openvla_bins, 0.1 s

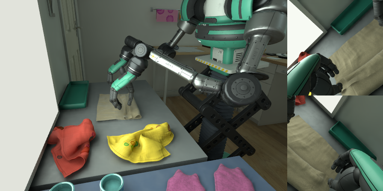R -125 -48 883, 10 89 44, -94 23 -25, 22, tips 15 28 124, 21 66 125, 4 65 125, -13 66 122, -27 68 109. L -77 32 706, 12 91 40, 99 -16 6, 23, tips 15 -28 124, 21 -66 125, 4 -66 126, -13 -66 122, -27 -68 110. Base. Camera 1089, 2 -92 -39

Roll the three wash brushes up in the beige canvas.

129 128 128 127 128 128 77 128 124 128 128 131 128 128 131 128 128 132 128 128 132 128 129 128 128 128 128 129 79 128 132 128 128 124 128 128 124 128 128 124 128 128 124 128 128 128 128
